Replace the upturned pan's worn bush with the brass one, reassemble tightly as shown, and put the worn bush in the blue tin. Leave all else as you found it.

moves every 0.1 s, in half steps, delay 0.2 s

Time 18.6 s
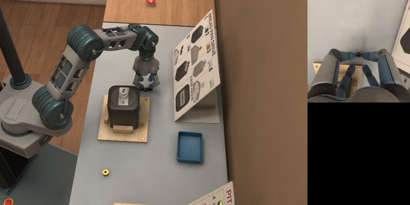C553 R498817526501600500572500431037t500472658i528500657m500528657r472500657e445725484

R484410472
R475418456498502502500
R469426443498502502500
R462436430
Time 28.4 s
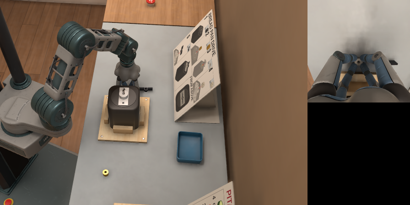C553 R479835528500600500570500429019t500481657i518500658m500519657r481500658e441725487

R500494500t500496500i504500500m500504500r496500500
R500480500t500489500i512500499m500511500r489500500
R500460498t500489500i514500499m500512500r488500500
R500438498i510500500r491500500
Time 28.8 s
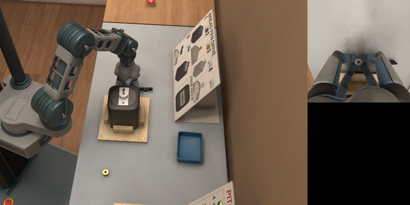C553 R479833528500600500570500429028t500476657i523500658m500523657r476500658e440724486

R499422496
R501410496
R500404492
R499406484
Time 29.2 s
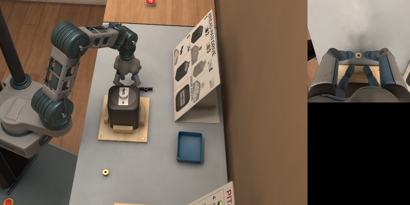C553 R479818527500600500570500429046t500468657i533500658m500533657r468500658e434719480

R499412474
R498418458
R497424442
R498432427
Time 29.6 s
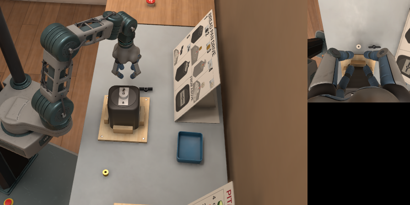C553 R479801523501600500570500429046t500468657i533500658m500533657r467500658e428716472

R499442419
R497450413
R495458411
R496470417
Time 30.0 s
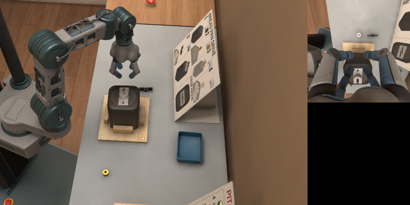C553 R478787508501600500570500429046t500468657i533500658m500533657r467500658e420714461

R497486429
R498508447
R499528465
R501546484
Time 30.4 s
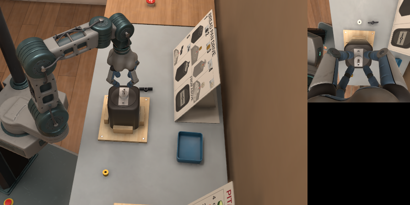C553 R477782491500600500570500429046t500468657i533500658m500533657r467500658e415713453

R499558494
R500552498
R500536500
R500518502
